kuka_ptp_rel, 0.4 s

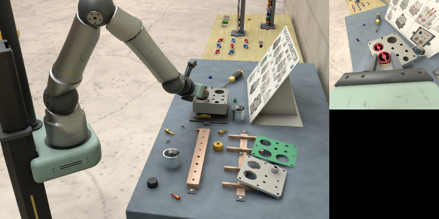R joints 65 29 44 129 99 28 29, 547 -79 102, 74 42 -53, 50 -87 0, 38. Torso joints 478. Base. Camera -150 -1234 746, 37 80 -47, 90 -44 -4

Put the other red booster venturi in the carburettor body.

PTP_REL {A1 -0.13, A2 1.86, A3 -0.67, A4 0.29, A5 2.74, A6 1.55, A7 -4.41}
GRIP(28.6)
